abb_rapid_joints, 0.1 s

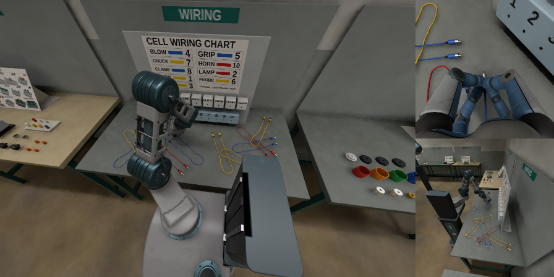R joints 43 69 22 136 -36 10 70, 245 -472 64, 48 -35 -81, -88 -23 -42, 8, tips 0 -11 152, 5 0 150, 0 16 154, -15 0 154. Torso joints 590. Base. Head -83 52. Camera -51 87 736, 7 -62 -78, -99 -12 0
MoveAbsJ [43.4,68.6,21.6,135.8,-35.6,9.7,70.0], vmax, fine, tool0;
g_MoveTo 8.0;
Set_thumb [0.0,-11.4,151.9];
Set_index [5.4,0.0,149.5];
Set_middle [0.0,15.6,154.2];
Set_ring [-15.3,0.0,154.4];
Set_torso [590.3];
Set_base [0.0,0.0,0.0];
Set_head [-83.1,51.7];

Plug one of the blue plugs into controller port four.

MoveAbsJ [40.4,69.6,12.9,137.2,-31.4,11.3,82.7], vmax, fine, tool0;
g_MoveTo 0.0;
Set_thumb [0.0,-0.5,145.8];
Set_index [-9.7,0.0,138.3];
Set_middle [0.0,-10.8,136.6];
Set_ring [10.9,0.0,136.2];
